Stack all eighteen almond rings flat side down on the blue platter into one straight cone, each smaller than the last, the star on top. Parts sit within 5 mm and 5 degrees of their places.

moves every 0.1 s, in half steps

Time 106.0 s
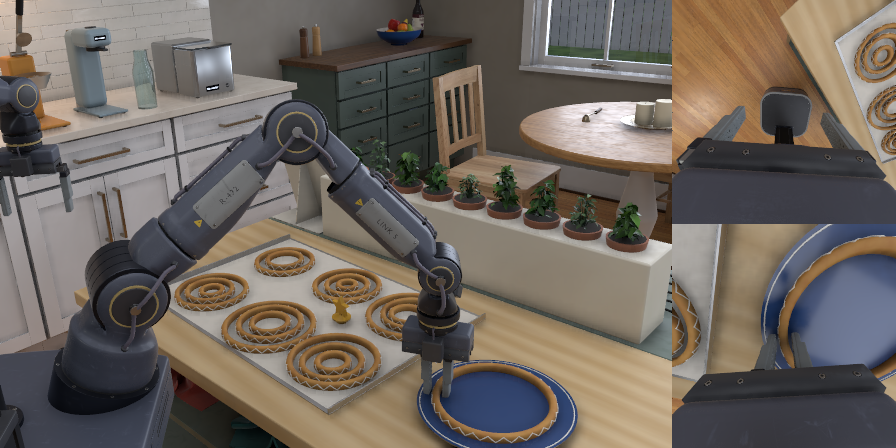C522 R535677497500600500593500464022e481562502 L347615571500600500600500508110e309535506

R499482497
R496464500
R479456509501496498500
R458456523500494500500
R434462535500490500500
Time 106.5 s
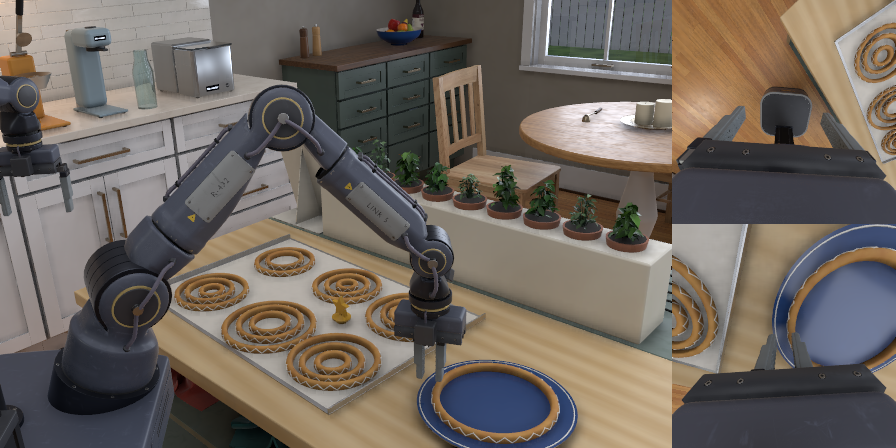C522 R531669500500600500594500467022e475555502 L347615571500600500600500508110e309535506

R417470544500488500500
R410478550500486500500
R406484552500486500500
R408488553499488502500
R408490553501488503500
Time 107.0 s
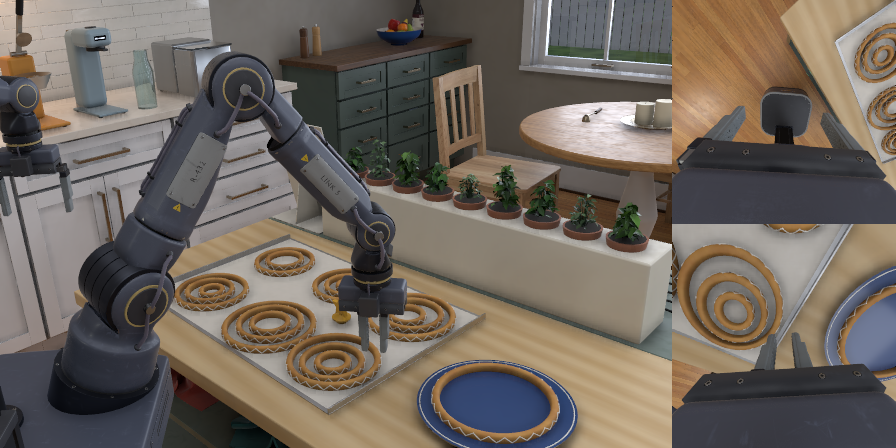C522 R507664514501600500598499478022e460543501 L347615571500600500600500508110e309535506

R406492552502486501500
R407494550500486500500
R406494552500486500500
R406496554500486500500
R406498554502486501500
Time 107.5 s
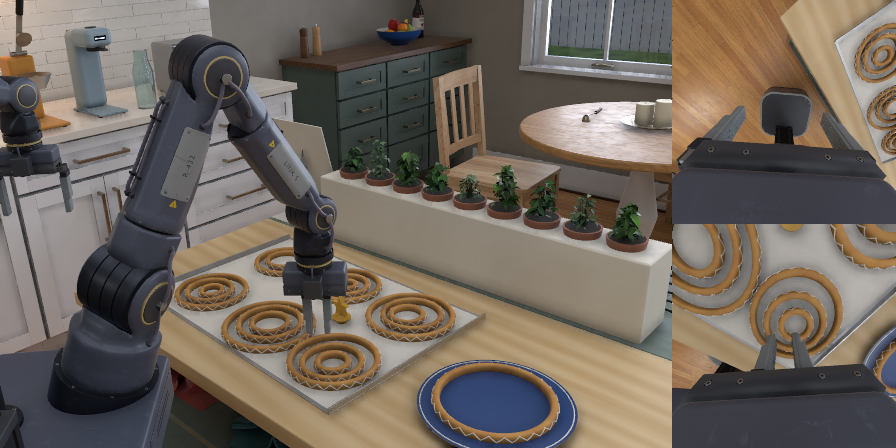C522 R482662529501600500600499491022e452538499 L347615571500600500600500508110e309535506

R406500552501486503500
R404502553499486502500
R406504554500486500500
R408506553502486501500
R406508552502486501500
